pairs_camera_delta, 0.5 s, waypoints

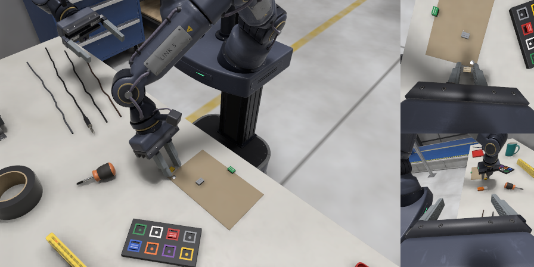R -264 -239 852, 75 64 -13, -61 62 -50, 110. L -70 81 761, 36 80 49, -55 60 -58, 27. Camera 1486, 0 -69 -72

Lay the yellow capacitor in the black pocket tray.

R: position x=+0 y=+0 z=+0 | L: position x=+0 y=+0 z=+0 grip=-13
